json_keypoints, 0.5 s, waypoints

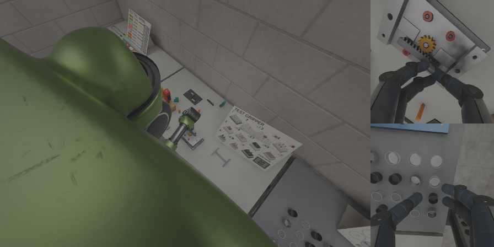R 250 -690 183, 0 0 -100, -99 -17 0, 30, tips 0 -24 146, 12 23 146, -12 23 146. L 340 308 79, 19 -14 -97, -51 83 -22, 0, tips 0 8 145, 12 -13 147, -12 -1 143. Base. Camera 72 44 930, 29 33 -90, 75 -66 0
{"right": {"points": [250.2, -690.3, 303.4, 274.2, -685.9, 183.3, 225.2, -694.2, 183.5], "thumb": [0.0, -24.1, 145.7], "index": [11.5, 22.8, 146.4], "middle": [-11.5, 22.8, 146.4]}, "left": {"points": [317.5, 325.3, 195.8, 335.1, 316.4, 77.0, 345.3, 299.8, 81.4], "thumb": [0.0, 7.8, 145.2], "index": [11.5, -12.6, 147.2], "middle": [-11.5, -0.6, 143.4]}, "base": [0.0, 0.0, 0.000]}

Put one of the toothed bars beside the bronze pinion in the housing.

{"right": {"points": [250.2, -689.6, 303.6, 274.4, -685.6, 183.4, 224.7, -694.1, 183.7], "thumb": [0.0, -24.3, 145.8], "index": [11.5, 23.4, 146.9], "middle": [-11.5, 23.4, 146.9]}, "left": {"points": [346.3, 325.5, 192.0, 343.0, 316.5, 72.0, 353.8, 299.9, 74.6], "thumb": [0.0, -2.7, 140.8], "index": [11.5, 6.3, 138.3], "middle": [-11.5, 3.3, 141.4]}, "base": [0.4, 0.3, 0.000]}
